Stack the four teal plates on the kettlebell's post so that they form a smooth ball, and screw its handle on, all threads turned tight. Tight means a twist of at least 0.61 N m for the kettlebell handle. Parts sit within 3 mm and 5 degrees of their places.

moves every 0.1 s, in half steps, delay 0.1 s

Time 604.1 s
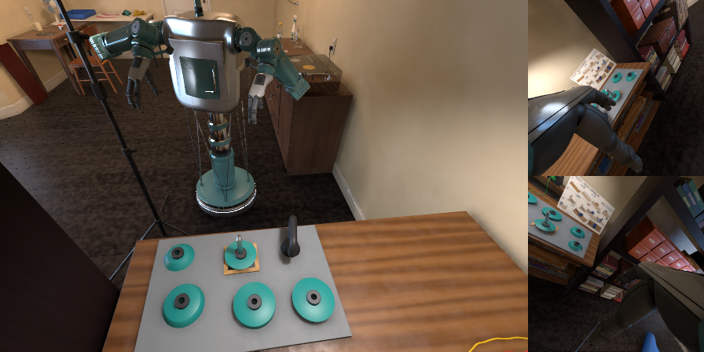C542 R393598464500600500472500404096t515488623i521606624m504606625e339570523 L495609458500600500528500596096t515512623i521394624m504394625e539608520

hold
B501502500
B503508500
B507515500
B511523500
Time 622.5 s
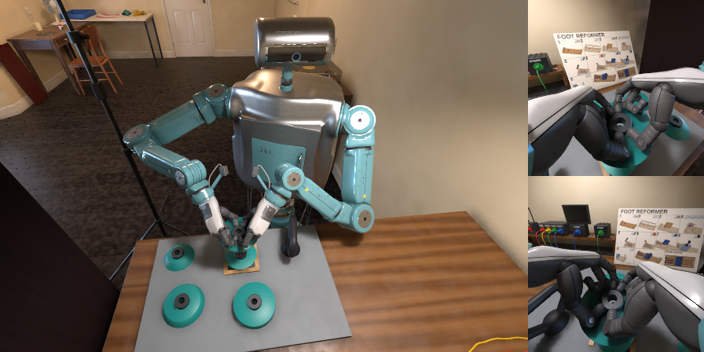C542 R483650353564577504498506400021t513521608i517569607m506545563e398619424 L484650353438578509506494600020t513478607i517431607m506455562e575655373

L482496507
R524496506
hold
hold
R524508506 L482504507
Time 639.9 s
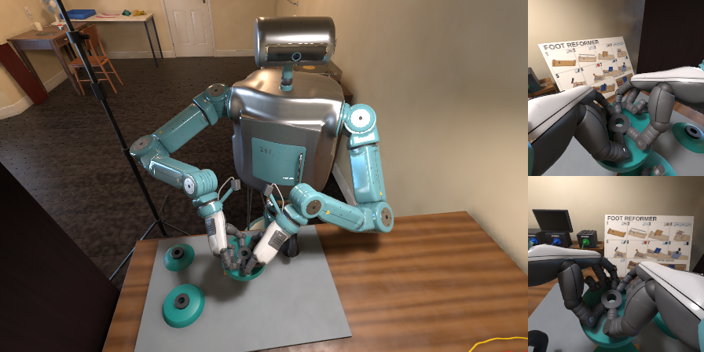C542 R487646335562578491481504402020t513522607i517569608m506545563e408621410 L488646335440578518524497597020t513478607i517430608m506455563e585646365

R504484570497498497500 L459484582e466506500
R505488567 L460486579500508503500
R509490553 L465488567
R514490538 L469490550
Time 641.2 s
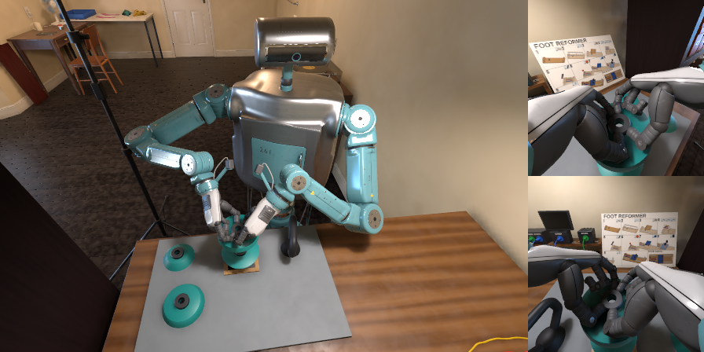C542 R482646352564576490479506402020t512522607i517569608m506545563e398621424 L483646352442579520526495596020t512478607i517430608m506455563e578649367

R525520502 L480522514
R525520502 L482520513
R525520502 L482520513
R525526502 L482526513
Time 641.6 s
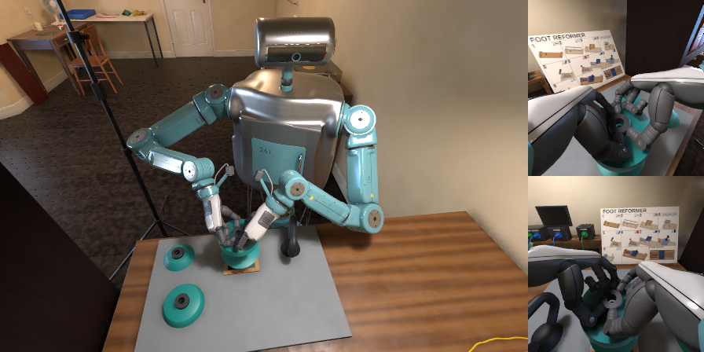C542 R482652352565576490478506403020t512522607i517569608m506545563e398624425 L483652352443579520526495596020t512478607i517430608m506455563e580651369

R525534502 L482534513
R525540502e512520495 L482540513
R525540502 L482540513
R524536501 L482536513
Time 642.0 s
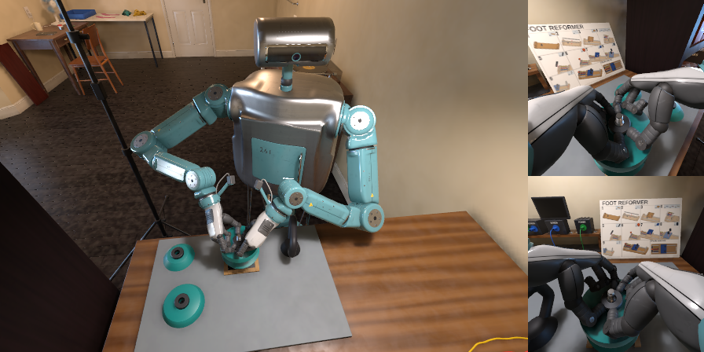C542 R482662352565576490478506403020t512522607i517569608m506545563e399628427 L483662352443579520526495596020t512478607i517430608m506455563e583655373

R525530502 L482530513
R525522502 L482522513
R524512501 L482512513
R524502501 L482502513
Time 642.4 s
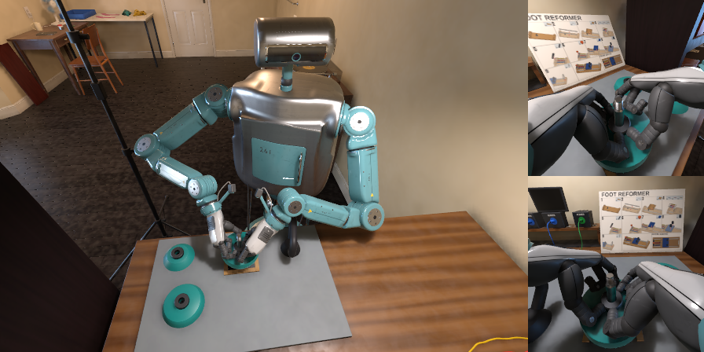C542 R482669353565576490479506403020t513522607i517569608m506545563e401632429 L483669352443579520527494596020t513478607i517430608m506455563e585657376

R524504501 L482502513
hold
L481502511
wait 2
Le493486482
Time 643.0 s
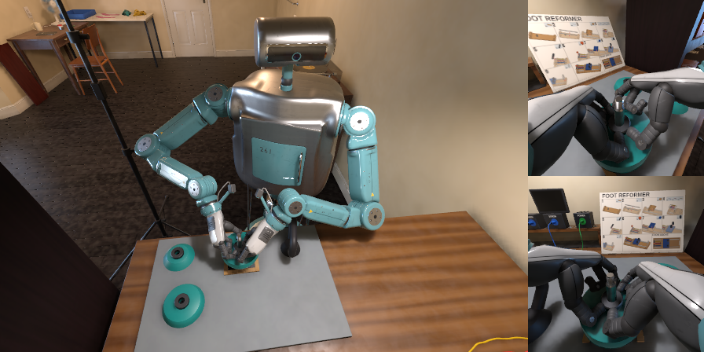C542 R483669352565575490479505402020t513522607i517569607m506545563e401632429 L483669352442579520527495596021t513478606i517430607m506455563e586657377

Le502464459
R524502501 Le506450445
Le502444443
Le497442447
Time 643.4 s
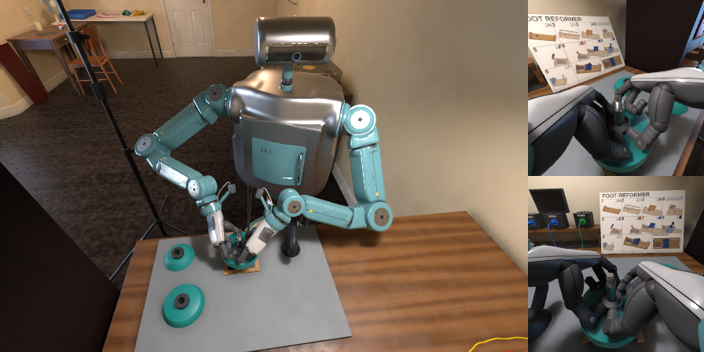C542 R483669352565575490479505402020t513522607i517569607m506545563e401632429 L483669352442579520527496596021t513478606i517430607m506455563e589651370

Le493440451
L480502514e488438452
Le484436456
Le479436460
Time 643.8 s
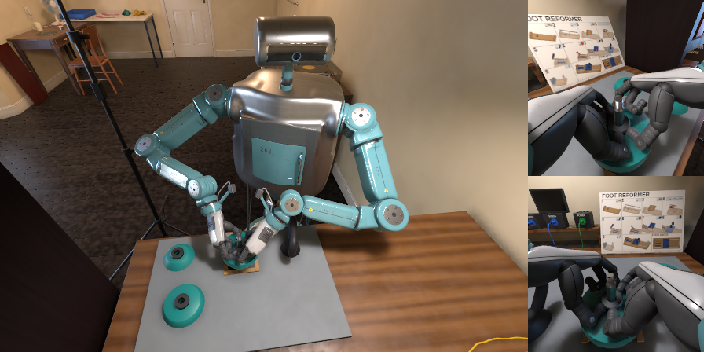C542 R483669352565575490479505402020t513522607i517569607m506545563e401632429 L483669352442579520527496596021t513478606i517430607m506455563e591638360

Le478448468
L482502513
hold
hold
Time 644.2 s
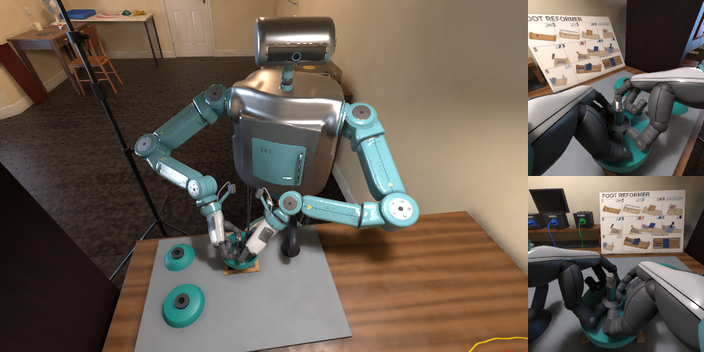C542 R483669352565575490479505402020t513522607i517569607m506545563e401632429 L483669352442579520527496596021t513478606i517430607m506455563e590627354

R514502504498498507500t503511497i502488496 L491502511497500500500t503489497i502513496
R504502505496502514500t501503499i501496499 L499502508493498498500t501497499i501504499
R498502507496504514500t500499500i500501500 L507502505492496497500t500501500i500499500
R491502505496504511500t499498500 L510500502495496497500t499502500
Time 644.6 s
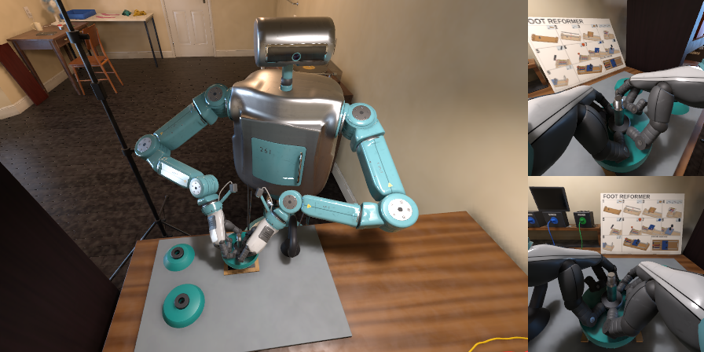C542 R483669353562577489479503402020t513522607i517569608m506545563e401632429 L483669352442579518526497597020t513478606i517430608m506455563e590628354

R493496504t499496500i500502499 L508496501t499503500i500498499
R494488502t498496500i499503499 L506488500499500498500t497504500i499498499
R497472500t499493502i499507500m500499502 L502472499t499507502i499493500m500501502e499478490
R499454498t502496501i499507501m500499506 L500454497t501505502m500501506e497468487
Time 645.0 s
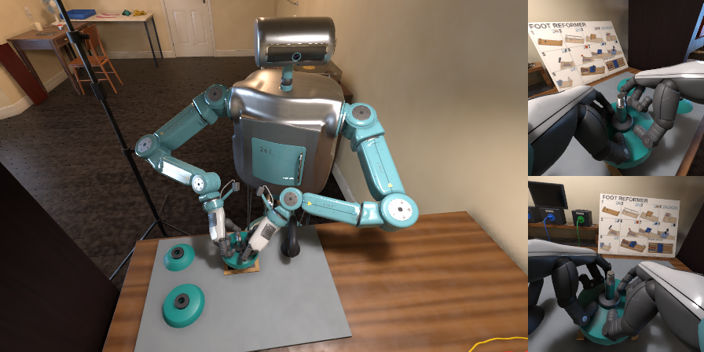C542 R481669354557581486476500403023t513520607i517571607m506545563e401632429 L485669353443581514524500597023t513480606i517428607m506455563e590628354

R496430495 L496430495t503503501i499495501m500502507e493458482
R490414488m500500506 L488412489m500501507e486450480
R468420469t502500500m500500506 L466420469t502500500m500500506e468450480
R447438448 L445440447e452458483
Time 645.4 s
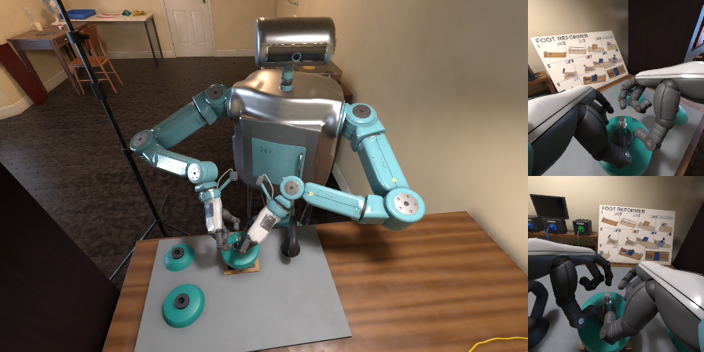C542 R480655352557581486476500403030t514515608i516578608m506544569e399625426 L484655352443581514524500597031t514485607i516421608m506457570e588619351

R430466431 L427466433e440472488
R422488424 L422488427e434484493
R420504424m500500501 L422504424e431494499
R422514424 L422514424e427500504
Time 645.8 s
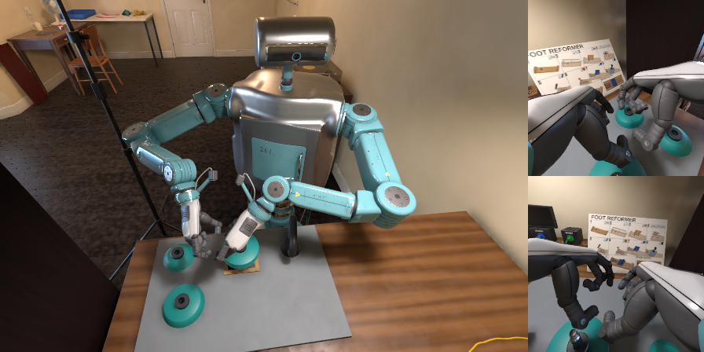C542 R466646339557581486477500403030t516515608i516578608m506544574e397617425 L470646338443581514524500597031t515485608i516421608m506457574e576613348

R425528427 L424530426e424506510
R430546433 L428548430e422514516
R441566443 L439568441e429526524
R453582454 L453582454e435536529
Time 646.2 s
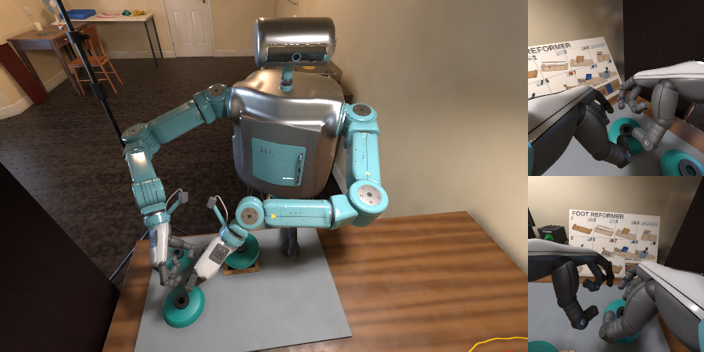C542 R451652324558581487477500403030t516515608i516578608m506544574e399617421 L454652323443581515525499597031t515485608i516421608m506457574e560613350

R468588469 L470590471e451540529
R481582484 L483586483
R492562494 L492566491
R497540497 L497544497
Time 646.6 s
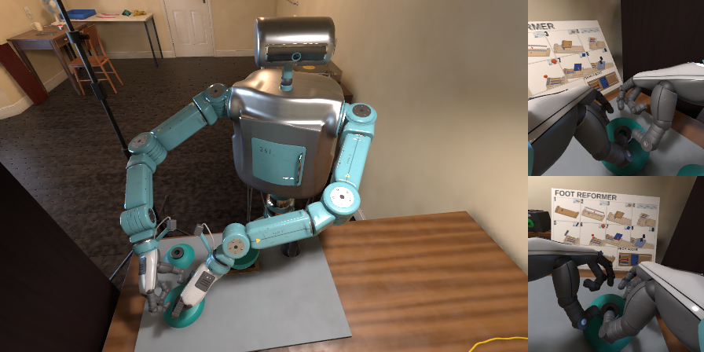C542 R443669316558581487477500403030t516515608i516578608m506544574e404624417 L447669316443581515524500597031t515485608i516421608m506457574e549621355

R500520500 L500522500
hold
R500500500
hold
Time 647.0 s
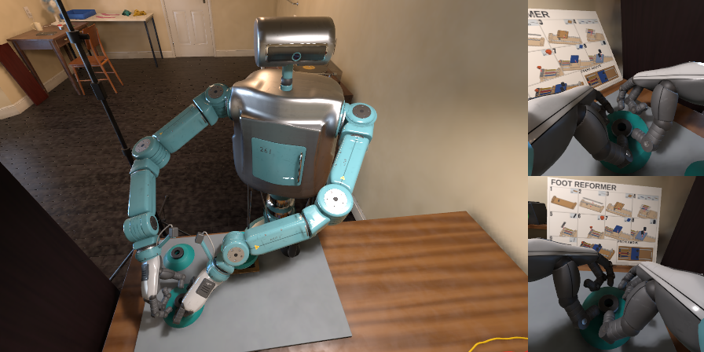C542 R443675316557581486477500403030t516515608i516578608m506544574e405626417 L446675315443581514524500597031t515485608i516421608m506457574e547624357

hold
R501508502503500500500 L500510500
R503516500503502500500 L500518500503500500500
R503522500504502499500 L498522501504500499500
R503522500504500499500 L497520503504500499500
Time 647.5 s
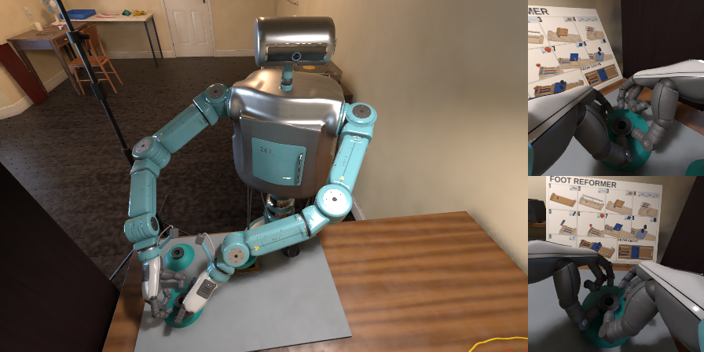C542 R443676316557581487476501403030t516515608i516578608m506544574e406627416 L446677315443581515524499597031t515485608i516421608m506457574e547624358

R503518500 L498516501
R502512499503500500500 L500512500503500500500
L500508500
R500506500i499501501 L500508500
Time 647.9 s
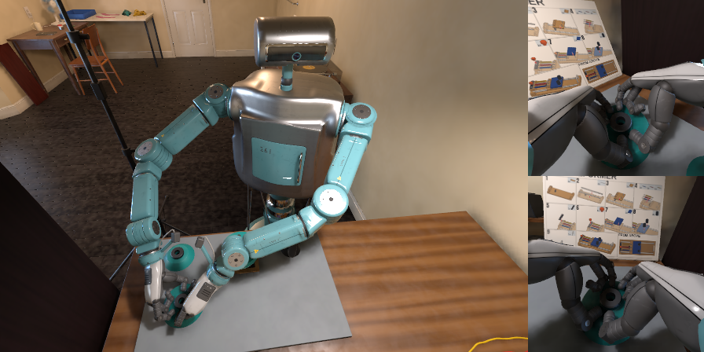C542 R444680316558581488476503403030t516515608i516578608m506544574e407628415 L446679316443581516524498597031t515485608i516422608m506457574e545625359

R500506500500500500500i499502501
hold
Ri499503502 Li499499502
Rt500502499i500498501 Lt501498499i500502501
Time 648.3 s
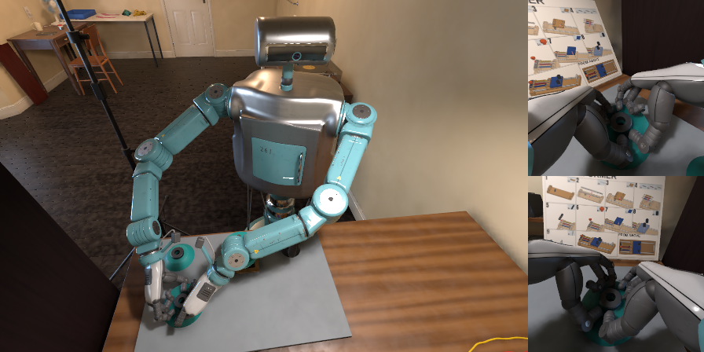C542 R444680316558581488476503403030t516515608i516577607m506544574e407628415 L446680316443581517524497597031t516485608i516422607m506457574e545626359

Rt500504499i500495501 Lt501496499i501505501
Lt501496499
Rt501505499i501495500 Lt500494499i500505500
Ri501495500 Lt500496500i500505500
Rt500499499i500495500 Lt500501500i500505500
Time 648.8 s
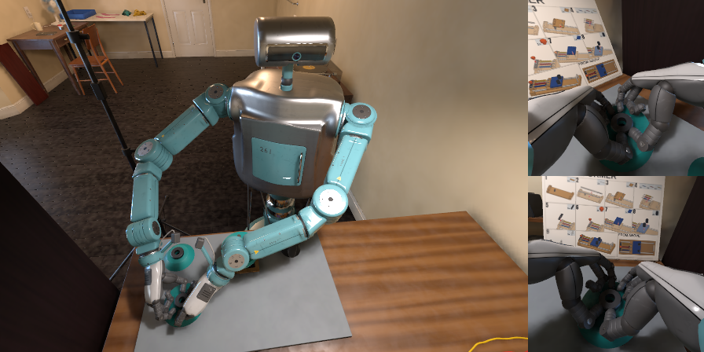C542 R444680316558581488476503403025t516518607i517573607m506544574e407628415 L446680315443581516524497597025t516481607i517426607m506457574e545626359

Rt500498500i500495500 Li500505500
Ri500496500 Li500504501
Ri500496500 Li500504501
Ri500496501 Li500504501
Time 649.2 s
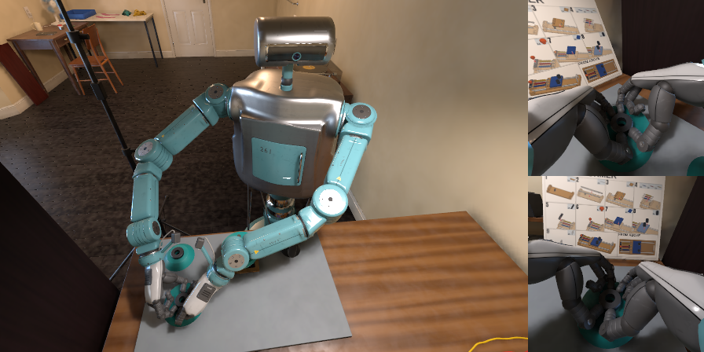C542 R444680316558581488476503403022t516518606i517567607m506544574e407628415 L446680315443581517524497597022t516481607i517432607m506457574e545626359

Rt500501500i500500501 Lt500497499i500502499
Rt501507498i501496498m500500498 Lt501490498i501507497m500500498
Rt501513497i502491495m500500497 Lt501484496i502512494m500500497
Rt501517495i502486492m500500497 Lt501483495i503514493m500500497
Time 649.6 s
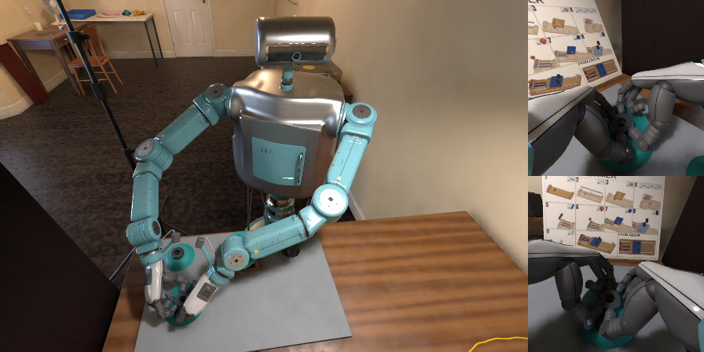C542 R444680316558581488476503403021t516519607i518567608m506544573e407628415 L446680316443581517524497597021t516481607i517433607m506457573e545626359

Rt501515495i503484492m500500497 Lt501483494i503517492m500500497
R503506497502498499500m500500497 L496506501501500502500m500500497
R507506496500498497500m500500497 L491506502i503517492m500500497
R513504497499498496500m500500497 L490506503503502503500
